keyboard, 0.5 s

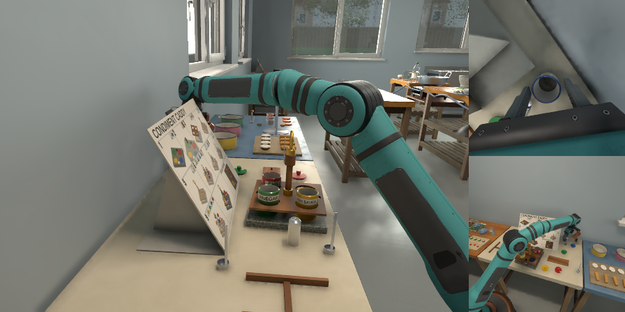R -165 347 1068, -13 97 -22, -87 0 50, 66. Camera 408, 0 31 95, 100 -1 0

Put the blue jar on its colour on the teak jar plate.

> d1 f5 x40
